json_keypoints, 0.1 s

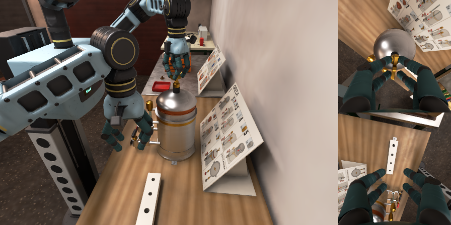R 361 -315 330, 0 0 -100, -99 -16 0, 36, tips 19 -26 131, 19 26 131, -19 26 131, -19 -26 131. L 452 16 373, 0 1 -100, 69 -72 -1, 10, tips 19 14 132, 19 -13 131, -19 -15 131, -19 13 131. Base. Camera 492 -646 634, -9 83 -55, 100 10 -2
{"right": {"points": [360.8, -315.7, 450.3, 388.2, -310.6, 330.3, 333.1, -319.7, 330.3], "thumb": [18.6, -26.0, 130.5], "index": [18.6, 26.1, 130.8], "middle": [-18.6, 25.9, 131.1], "ring": [-18.6, -25.5, 130.7]}, "left": {"points": [451.8, 15.1, 493.1, 462.0, 4.9, 373.0, 441.0, 26.7, 373.1], "thumb": [18.9, 13.7, 131.6], "index": [18.6, -12.8, 130.9], "middle": [-18.6, -14.7, 131.1], "ring": [-18.6, 12.6, 131.1]}, "base": [0.0, 0.0, 0.000]}

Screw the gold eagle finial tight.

{"right": {"points": [360.7, -315.3, 450.4, 388.2, -310.3, 330.4, 333.0, -319.4, 330.4], "thumb": [18.7, -25.8, 130.5], "index": [18.6, 26.3, 130.5], "middle": [-18.6, 25.3, 130.4], "ring": [-18.6, -25.3, 130.3]}, "left": {"points": [452.2, 15.5, 492.6, 461.0, 5.7, 372.5, 442.4, 25.8, 372.7], "thumb": [18.4, 15.2, 131.4], "index": [18.6, -7.8, 130.9], "middle": [-18.6, -16.3, 131.0], "ring": [-18.6, 7.6, 131.1]}}
